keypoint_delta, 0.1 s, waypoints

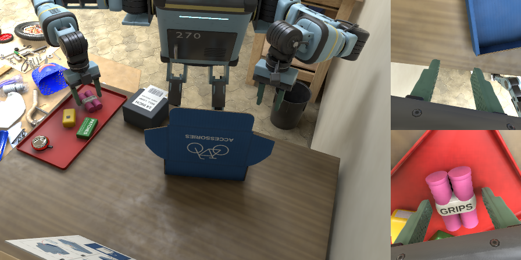R -338 875 947, 10 99 -14, 79 0 62, 70. L 252 703 766, -1 99 -14, -88 5 47, 44. Base. Camera 906, 4 73 68, 100 -5 0

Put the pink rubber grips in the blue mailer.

R500509500 L500500500501500499501500499 B500500499
